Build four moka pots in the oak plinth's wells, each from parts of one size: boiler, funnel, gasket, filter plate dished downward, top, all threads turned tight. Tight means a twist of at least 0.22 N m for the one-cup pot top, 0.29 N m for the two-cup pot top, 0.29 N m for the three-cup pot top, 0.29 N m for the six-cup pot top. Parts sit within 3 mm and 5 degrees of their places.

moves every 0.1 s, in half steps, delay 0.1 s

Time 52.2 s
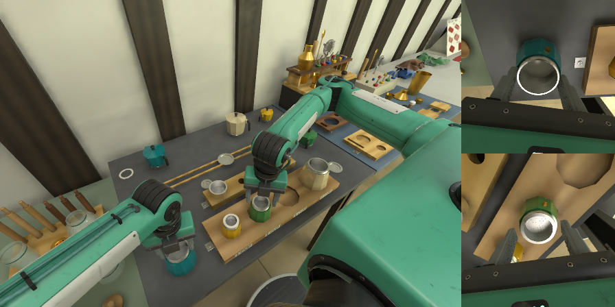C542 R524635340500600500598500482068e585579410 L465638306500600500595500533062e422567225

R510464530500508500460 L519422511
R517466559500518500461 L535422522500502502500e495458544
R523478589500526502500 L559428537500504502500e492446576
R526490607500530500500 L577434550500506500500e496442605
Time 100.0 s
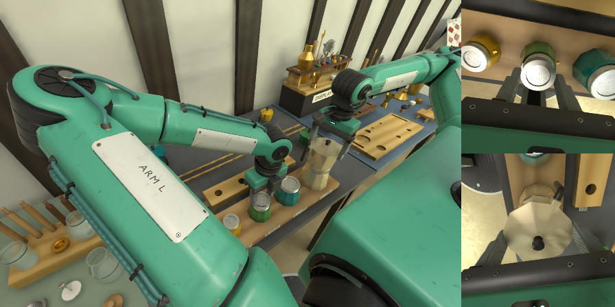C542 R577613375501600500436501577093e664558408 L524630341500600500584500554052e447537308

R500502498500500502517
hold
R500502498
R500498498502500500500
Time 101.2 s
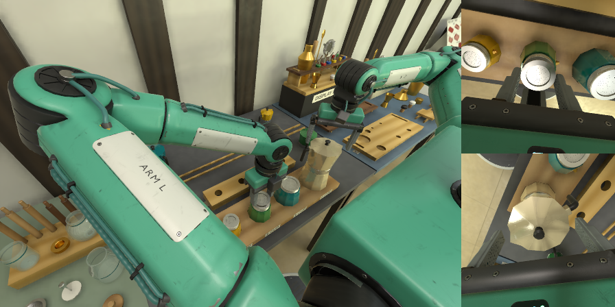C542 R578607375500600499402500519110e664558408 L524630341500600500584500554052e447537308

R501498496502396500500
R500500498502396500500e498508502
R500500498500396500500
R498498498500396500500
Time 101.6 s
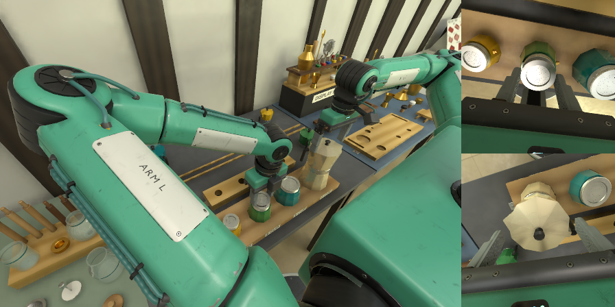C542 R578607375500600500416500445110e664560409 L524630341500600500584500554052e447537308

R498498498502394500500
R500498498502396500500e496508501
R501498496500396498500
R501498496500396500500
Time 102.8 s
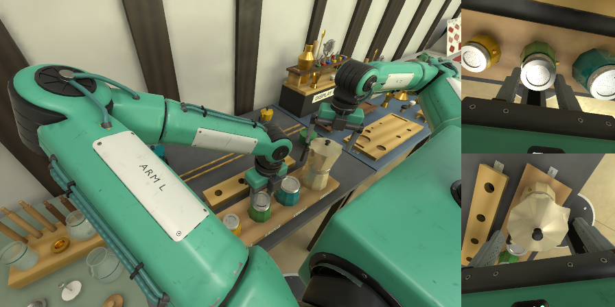C542 R577607375500600500599500485110e662568410 L524630341500600500584500554052e447537308

R501498496500396498500
R500498498500396498500e493510503
R498498498502396500500
R498498498502396500500
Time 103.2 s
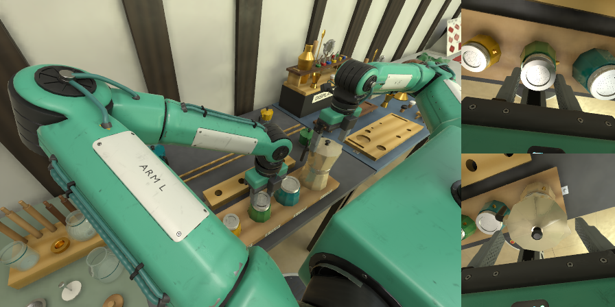C542 R578607375500600500586500551110e661570411 L524630341500600500584500554052e447537308

R501498496500418500500e498508502
R500500498500460500500
hold
hold
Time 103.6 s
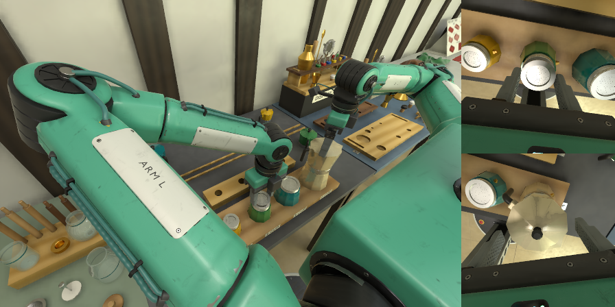C542 R578608375500600500554500584110e661571411 L524630341500600500584500554052e447536308

hold
R499508496500500500500
R497520495
R499524496
R500520498
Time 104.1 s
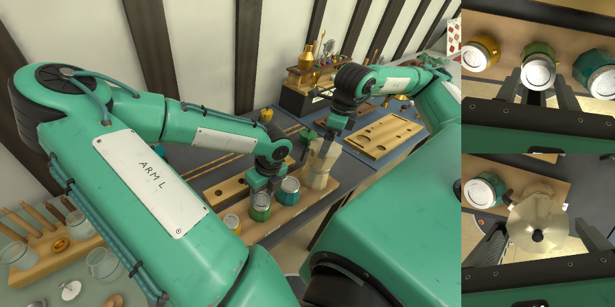C542 R577610375500600500554500584110e661572411 L524630341500600500584500554052e447536308

R500510498
hold
hold
R499498496500500500460
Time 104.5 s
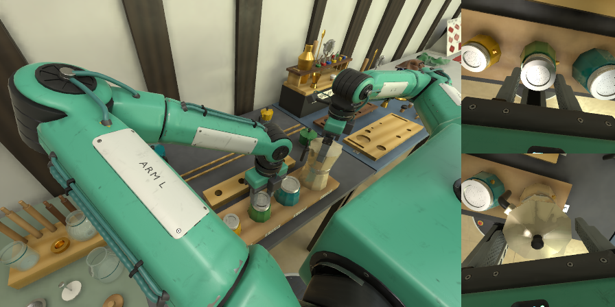C542 R577613375500600500554500584110e661574411 L524630341500600500584500554052e447536308

R499498496500500500460
R498498498500500500460
R500498498500500500490
R500498498500506500490
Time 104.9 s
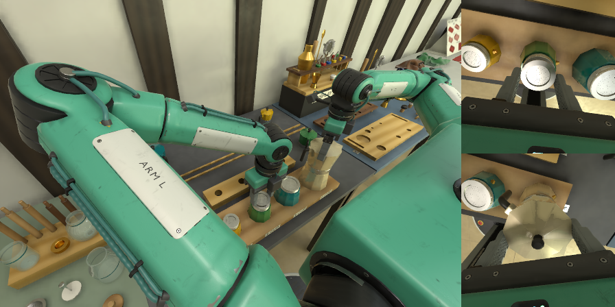C542 R577613375500600500554501584093e661574411 L524630341500600500584500554052e447536308

R500500498500544500490
R498500498500584500500e498490500 Le498502498
R500500498500604500500
R500500498500608500500
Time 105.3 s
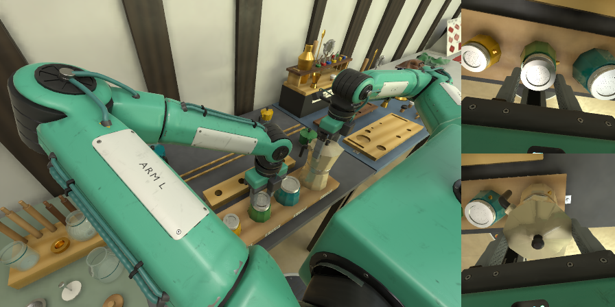C542 R577613374500600500583500555093e661573411 L524630341500600500584500554052e447536308

R500500498500608500500
R500500498498608500500e502490498
R500500498498608500500
R500500498498608500500
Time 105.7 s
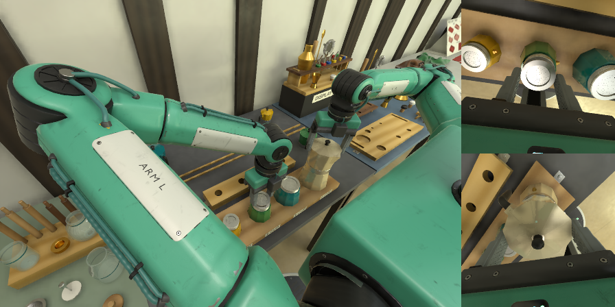C542 R577613375500600500598500478093e661571411 L524630341500600500584500554052e447536308

R500500498500608500500e502494500
R500500498500608500500
R500500498498608500500e504492499
R501500496498608502500
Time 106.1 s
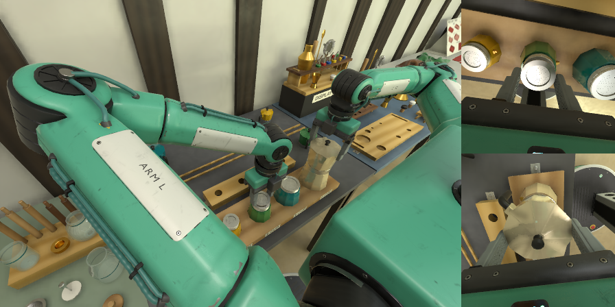C542 R577613375500600500544500410093e662569410 L524630341500600500584500554052e447536308

R501500496500610502500
R501500496498608500500e502490498
R500500498498606502500
R501500496500606502500
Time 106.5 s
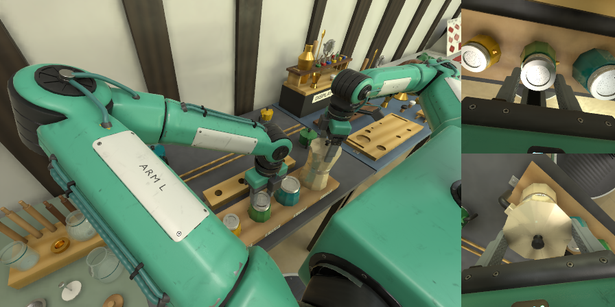C542 R577613375501600500475500403093e662567410 L524630341500600500584500554052e447536308

R499500496500608502500
R499500496498608502500e503488496
R498500498498610502500
R499500496500608502500
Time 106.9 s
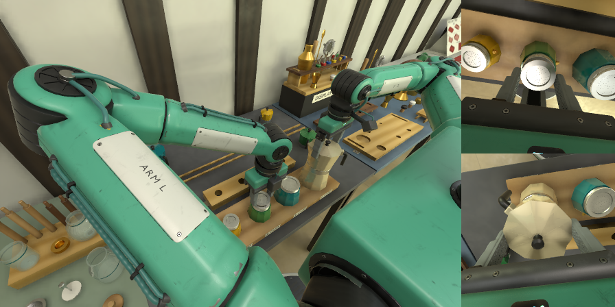C542 R577613375501600500408501460093e662565410 L524630341500600500584500554052e447537307

R499500496500608502500
R498500498500606502500
R498500498500608502500e504494499
R498500498502602502500
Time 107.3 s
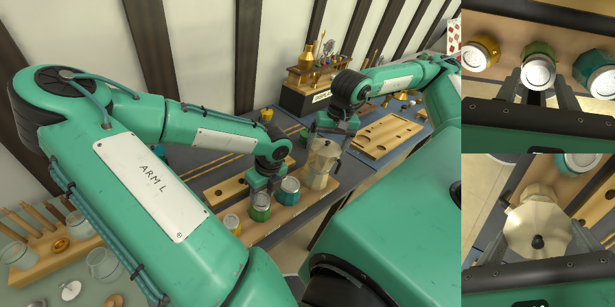C542 R577613375501600499407501537093e662564410 L524630341500600500584500554052e447536308

R500500498502578502500
R498500498502546502500
R498500498502522502500
hold
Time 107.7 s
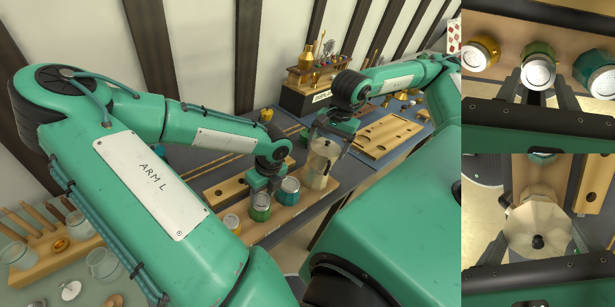C542 R577613375501600499427501568093e663563409 L524630341500600500584500554052e447536308

hold
R498500498502496502500
R498500498502486502500
R498500498502484502500
R500498498502490500517e502496500
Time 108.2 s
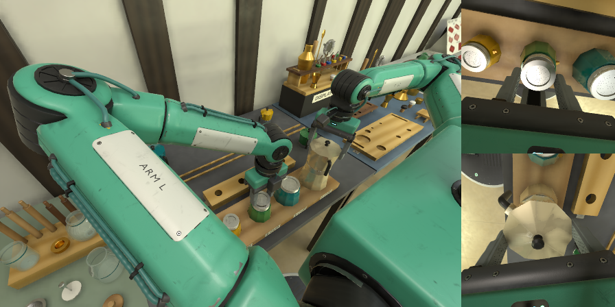C542 R577613374500600499424501565093e663563409 L524630341500600500584500554052e447536308

hold
hold
hold
R498492498
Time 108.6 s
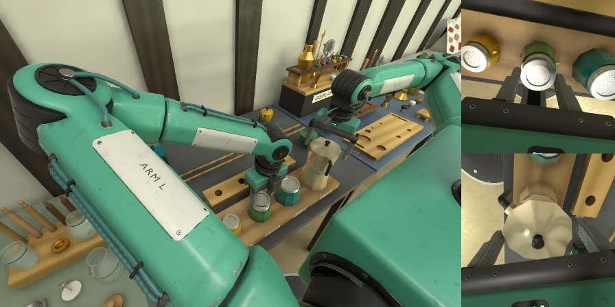C542 R577613375500600500422500563110e663563409 L524630341500600500584500554052e447536308

R499454496
R500420502500498500482
R507432531500492500500
R514466567500488500500
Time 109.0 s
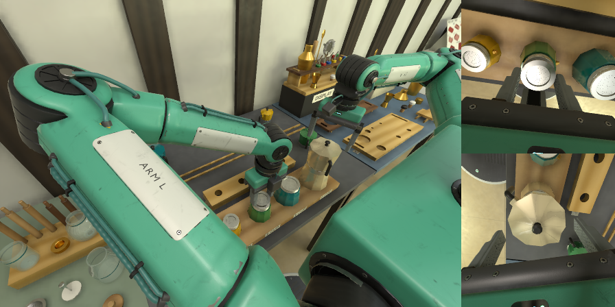C542 R577603376500600500421500561096e663559409 L524630341500600500584500554052e447536308

R520496594500484500500
R520514604502480500500
R522526607502478500500e535526483
R520532606502478500500e526520486
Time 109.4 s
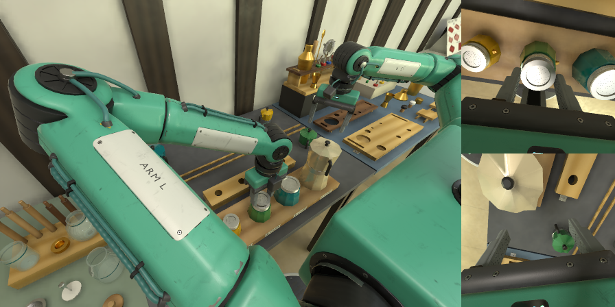C542 R581603396500600499414500551092e671563405 L524630341500600500584500554052e447536308

R521538602502480500500e518522491
R521542602502480498500e511518496
R519550600502480498500
R516556594502482500500
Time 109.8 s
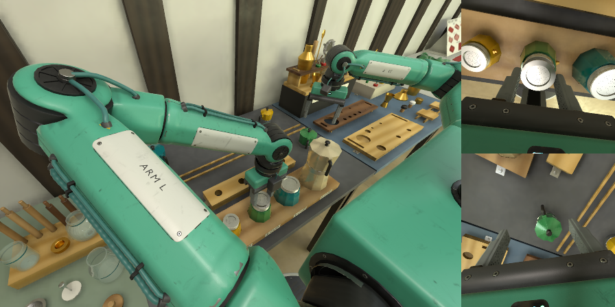C542 R586613421500600499406500535092e676568403 L524630341500600500584500554052e447536308

R513564573502486500500
R510564550502490500500
R504562525
R501554506
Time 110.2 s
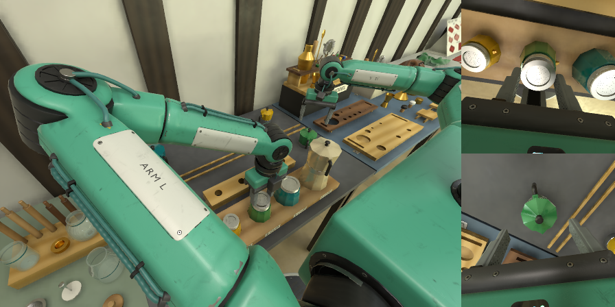C542 R588625433500600499404500528092e676571403 L524630341500600500584500554052e447536308

R498530498
R499508496
hold
hold
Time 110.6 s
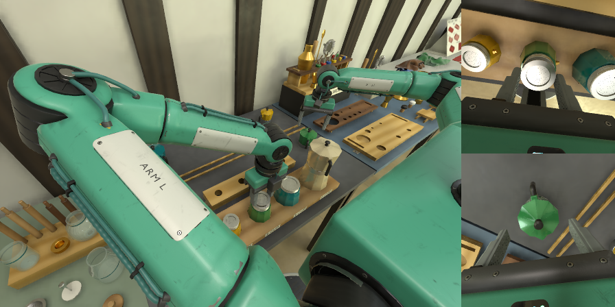C542 R588631433500600500404500528092e676574403 L524630341500600500584500554052e447536308

R498526498 L500506498
R498552498 L501512496
R500558498 L501514496
R500546498 L501512496
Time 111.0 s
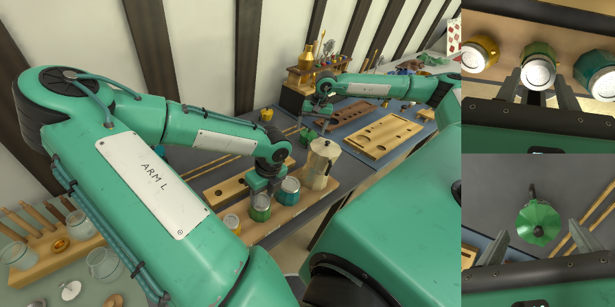C542 R588638433500600500404500528092e676576403 L524632341500600500584500554052e447537308

R500528498
R498512498 L500502498
hold
hold
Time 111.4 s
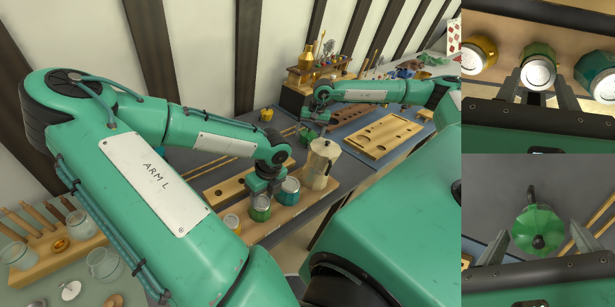C542 R588644433500600500404500528092e676578403 L524633341500600500584500554052e447538309

R500498498500500500460 L499500496500500500510
R500498498500500500460 L499498496500500500505
R500498498500500500460
R501496496500500500490 L500498498
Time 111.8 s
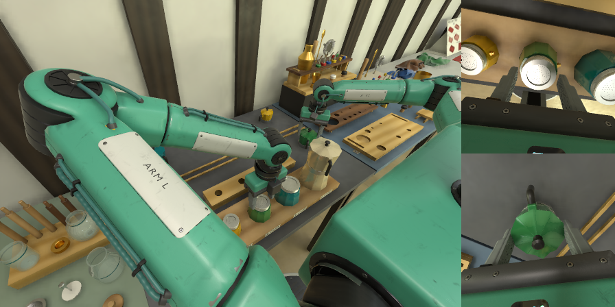C542 R588644433500600499404500528073e676578403 L524633341500600500584500554057e447538309

R501490496502500500490e498492502 L500498498
R498460498502500500490e500480502 L500486498
R498426498e497480504 L496470499500500500540
R499406496e498478500 L478462509500494500540
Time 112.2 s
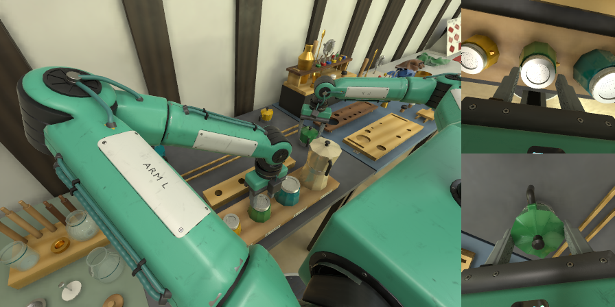C542 R588639433500600500404500528073e676576403 L524632341500600500584500554057e447538309

R501406496e496476501 L458462522500486500540
R500408498 L433466538500478500500
R499410496 L415472552500474500500
R492414489500490500500 L409478555500472500500e470504457
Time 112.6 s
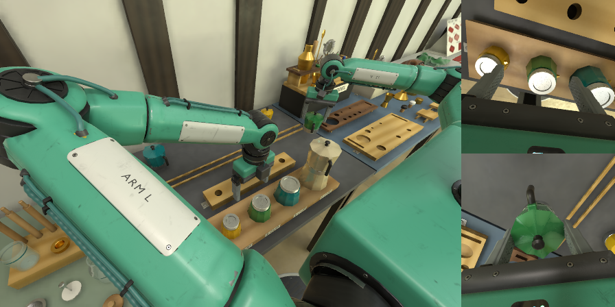C542 R588619433500600500404500528073e676571403 L514624347500600500577500564102e442535301

R487420480500478500500 L407482554502470500500e477504464
R482434473500468500500 L406484556502470502500e480508473
R479448468500464500500 L406488556500470502500e485512481
R477462466500462498500 L404492556500470500500e489514490
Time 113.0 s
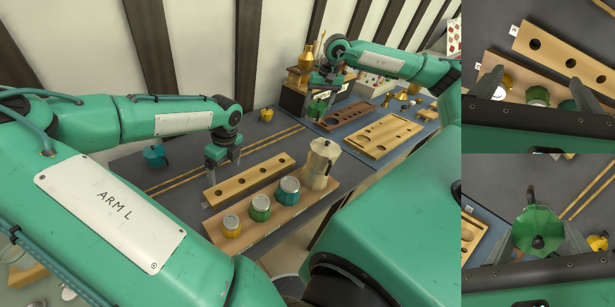C542 R585603428499600500400499507073e673566404 L491620361500600499559501580102e436537292

R477470466500460498500 L404492556502470500500e491514495
R477474464500460500500 L406492556502472502500e495514503
R479476464500460500500 L406494556502472502500e498516510
R479480464500460500500 L406496556502470502500e501518516
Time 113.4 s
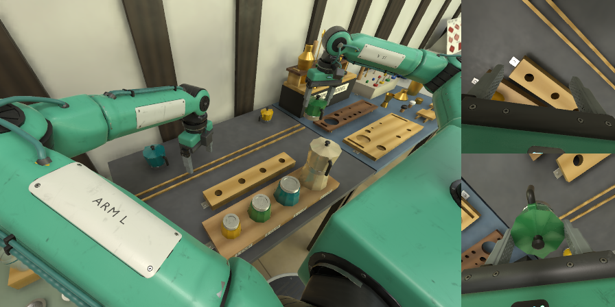C542 R580598422500600500402500478073e669563406 L470619374500600500541500591102e435540291

R477482466500462500500 L406496556500470500500e505518523
R477484466500462500500 L408498557500470500500e508522530
R477484466500462500500 L408500559502470502500e511524536
R477486464500460500500 L406504556502470502500e514528541
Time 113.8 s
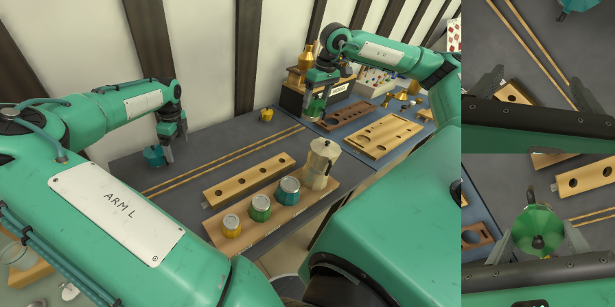C542 R576595416500600500411500454073e666562408 L452619385500600499521501598102e435543295

R479488466500462500500 L408506557502472502500e519532547
R479488466500462500500 L408510557502472502500e524538554
R477488466500460500500 L413516553502472502500e529542561
R477490466500460500500 L433524542502478502500
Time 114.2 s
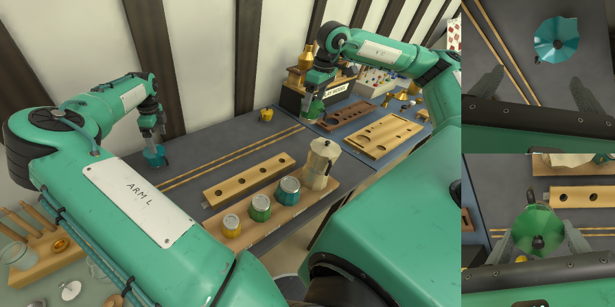C542 R571593409500600500428500430073e662561409 L432621397500600499500501600102e439549304

R477492464500460500500 L457528528502486502500
R479492464500462500500 L480526511
R479492464500462500500 L494518501502498500500
R479492464500462500500e474492508 L500510498
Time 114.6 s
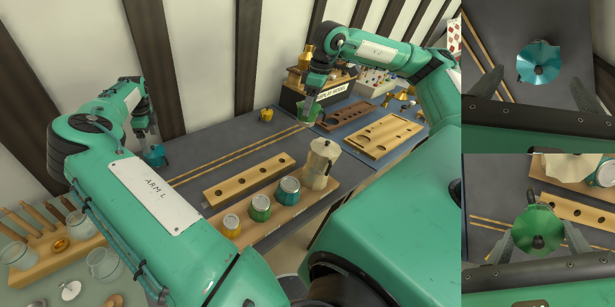C542 R566591401500600500455500411073e655560412 L424627402500600500491500600102e442557311

R477492466500460500500
R479494466500460500500
R479496466500460500500
R479496466500462500500
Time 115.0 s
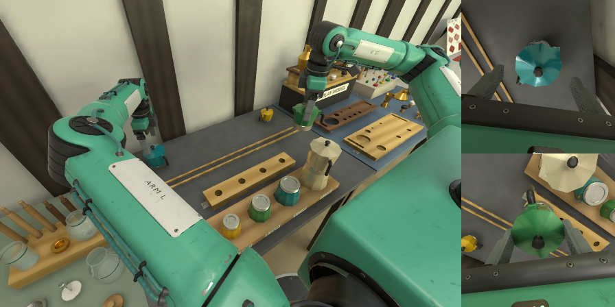C542 R562591395500600500480500402073e650558413 L424627402500600500491500600102e442557311

R477496466500462500500
R477496466500462500500
R479498464500462500500
R479498464500460502500
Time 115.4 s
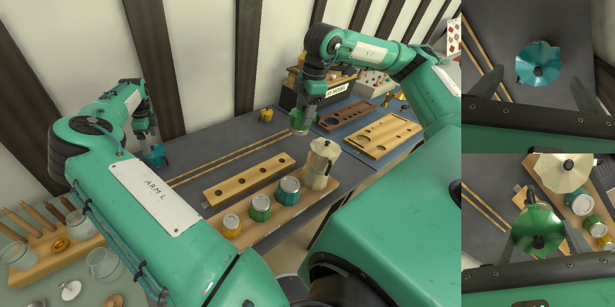C542 R557590388500600500508500400073e643558415 L424627402500600500491500600102e442557311

R479498466500460502500
R479498466500462500500e467488503
R479500466500462500500e472470498
R477500466500460500500e470476499
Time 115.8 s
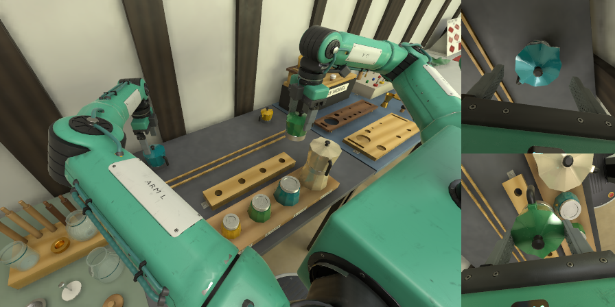C542 R552591381500600500537500407073e636557416 L424627402500600500491500600102e442557311

R479500466500460500500e463494502
R479500466500462500500e459502504
R479502466500462500500e461504504
R479502466500460500500e457504501
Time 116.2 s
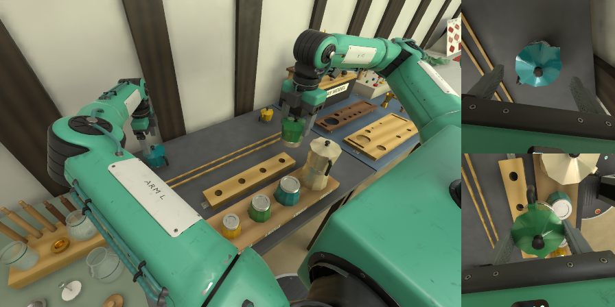C542 R547591375500600500562500422073e629554416 L424627402500600500491500600102e442557311

R479504466500460500500e459506502
R479504466500462500500
R479506466500462500500
R479506466500462500500
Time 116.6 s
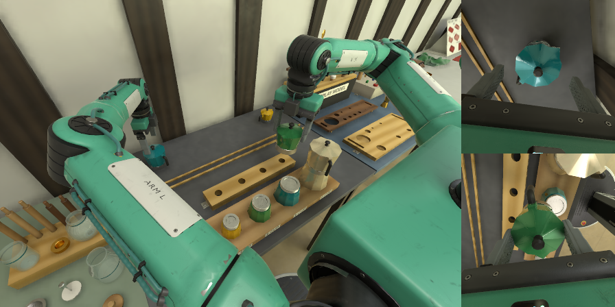C542 R542593367501600500584499446073e618555416 L424627402500600500491500600102e442557311

R479506466500462502500
R479506466500460502500
R481508467500460500500
R481510467500462500500
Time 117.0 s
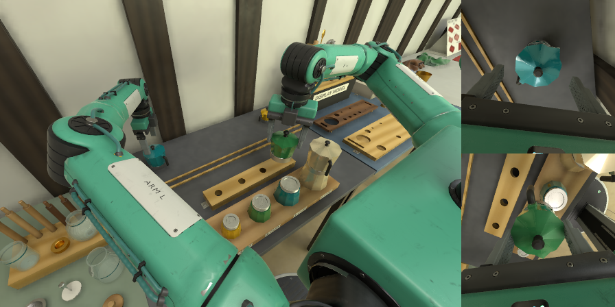C542 R538595361500600500595500470073e612557416 L424627402500600500491500600102e442557311

R481510469500464500500
R489506480500478500500
hold
R502498498
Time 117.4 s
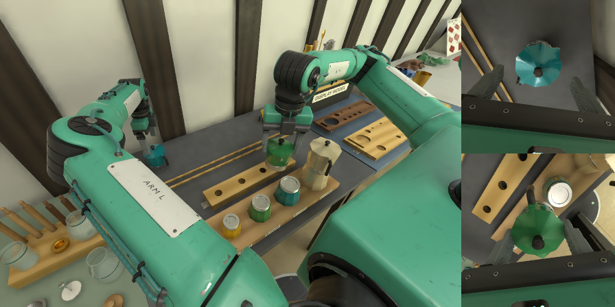C542 R534597356500600500599500490073e604559415 L424628402500600500491500600102e442557311

hold
hold
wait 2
R504498501 L504496499
R504498499502498500500
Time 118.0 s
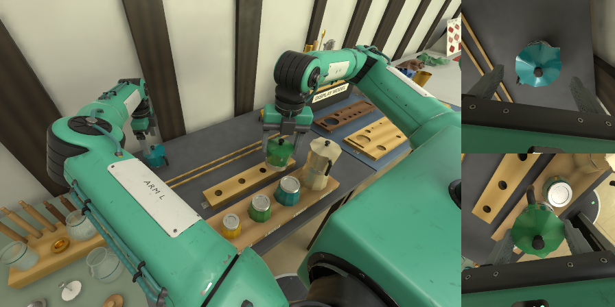C542 R534597356500600500599500490073e604559415 L424627402500600500491500600102e442557311

hold
R502498498500500500500 L503498496
hold
R497500491500492500500
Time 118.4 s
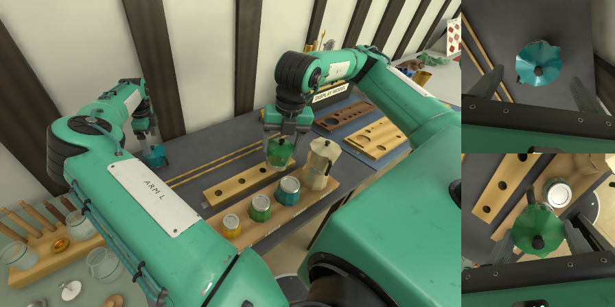C542 R535597356500600500600500490073e604559415 L424627402500600500491500600102e442557311

R489506478500476500500
R481514469500464500500e464512494
R477518466500460500500e461510492
R479520466500460502500
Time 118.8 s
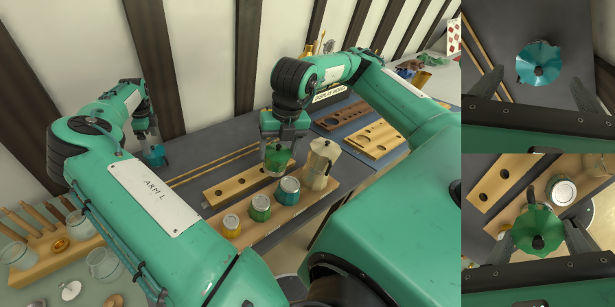C542 R531600351501600500599499513073e597560413 L424627402500600500491500600102e442557311

R481522467500462502500
R481528467500462500500
R479536468502460500500
R480546471502464500500
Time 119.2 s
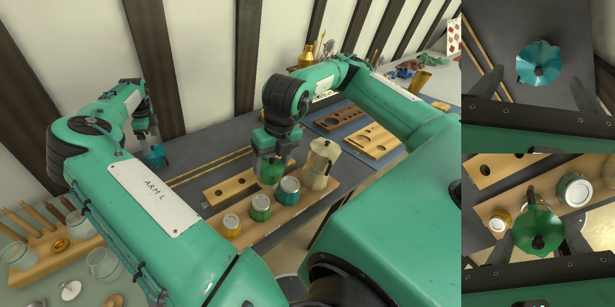C542 R527605345500600500593500538073e590563412 L424627402500600500491500600102e442557311

R486560476500472500500
R493558483500482502500
R499540494500492502500
R502518498
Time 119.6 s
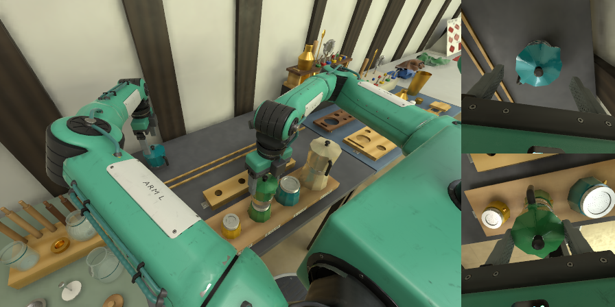C542 R524618340500600500584500554073e584572410 L424627402500600500491500600102e442557311

hold
R502498498500500500500
hold
hold
R502510498
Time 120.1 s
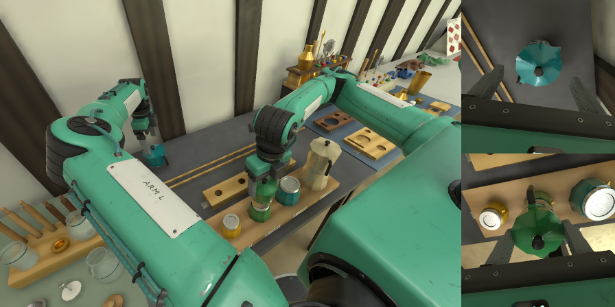C542 R524619340500600500584500554073e584573410 L424627402500600500491500600102e442557311

R504524501
R504524501
R502518498
R502512498
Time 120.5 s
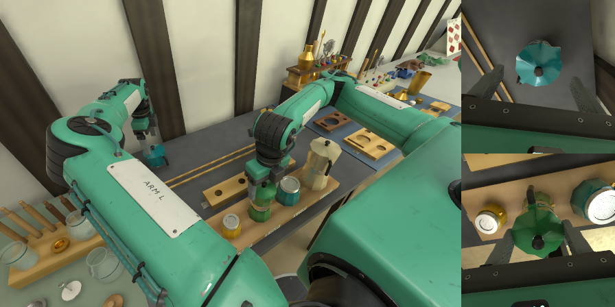C542 R524624341500600500584500554073e584576410 L424627402500600500491500600102e442557311

R502508498500506500500 L502498498
R502502498500546500500
R502502498500588500500
R502502498498606502500
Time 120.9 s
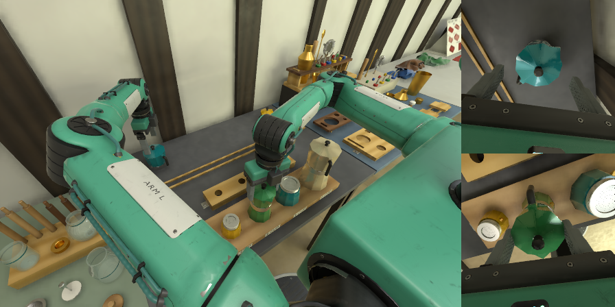C542 R524624340501600500597499524073e584576410 L424627402500600500491500600102e442557311

R502502498498610502500
R502502498500612502500
R502502498500614502500
R502502498500614502500
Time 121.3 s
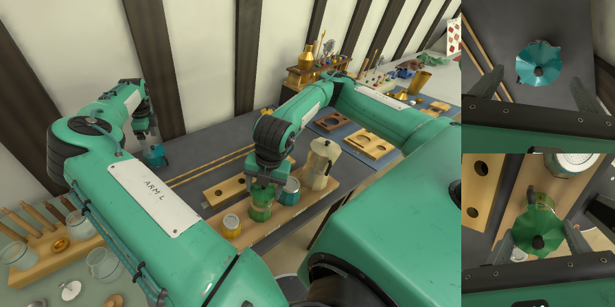C542 R524625340500600500584500445073e584576410 L424627402500600500491500600102e442557311

R502502500500612502500
R502502500500612500500e502496500
R502502498500612500500
R502502498500612500500
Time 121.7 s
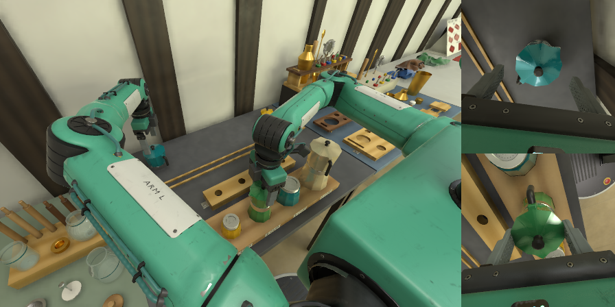C542 R524625341501600500516500401073e584575410 L424627402500600500491500600102e442557311

R504502499500612502500
R502502498500612502500
R502502498500612500500
R502502498500612500500
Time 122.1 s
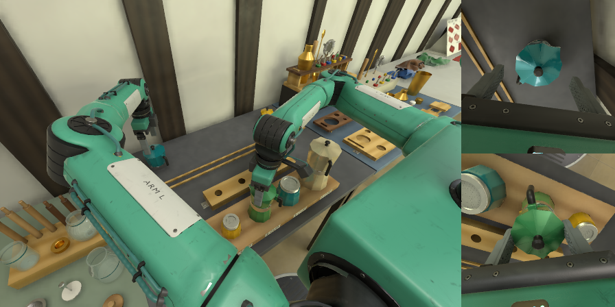C542 R524625341500600500447500415073e585575410 L424627402500600500491500600102e442557311

R502502498500612500500
R502502498500612500500e504496503
R502502498500612500500
R502502498500612500500
